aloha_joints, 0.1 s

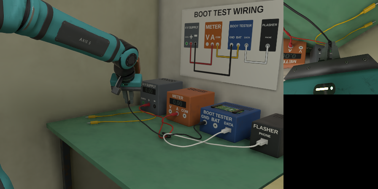R joints -32 -15 122 23 45 -41, 484 338 98, 27 49 -83, -87 49 1, 9. Camera 153 -617 344, 36 91 -22, 93 -37 0
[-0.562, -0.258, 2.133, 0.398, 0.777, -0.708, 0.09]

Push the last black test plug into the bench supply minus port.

[-0.661, -0.206, 2.109, 0.088, 0.640, -0.147, 0.00]
